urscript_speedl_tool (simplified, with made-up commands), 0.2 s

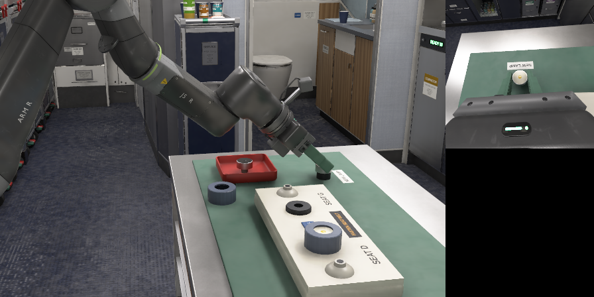R 197 377 1023, 71 69 14, 19 0 -98, 30. Camera 416, 0 32 95, 100 1 0

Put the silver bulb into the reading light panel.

speedl(in_tool([0.064, 0.002, -0.056, 0.00, 0.00, 0.00]), a=5)
rq_move(207)
